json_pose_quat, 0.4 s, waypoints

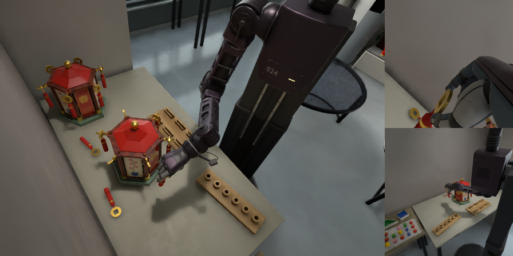R 472 -162 211, 38 -24 -89, 86 -24 44, 22, tips 12 15 104, 12 62 105, 5 37 58, -8 35 52, -18 33 47. Base. Camera 744 19 910, -57 -25 -78, -53 84 12
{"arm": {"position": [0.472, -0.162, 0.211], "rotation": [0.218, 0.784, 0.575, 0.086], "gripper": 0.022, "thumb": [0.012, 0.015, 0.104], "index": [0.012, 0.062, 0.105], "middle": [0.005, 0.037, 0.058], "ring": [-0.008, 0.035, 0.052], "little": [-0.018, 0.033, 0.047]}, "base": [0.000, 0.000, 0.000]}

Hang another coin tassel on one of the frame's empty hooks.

{"arm": {"position": [0.477, -0.203, 0.216], "rotation": [0.220, 0.822, 0.505, 0.144], "gripper": 0.007, "thumb": [0.012, 0.020, 0.103], "index": [0.012, 0.058, 0.105], "little": [-0.018, 0.033, 0.049]}}
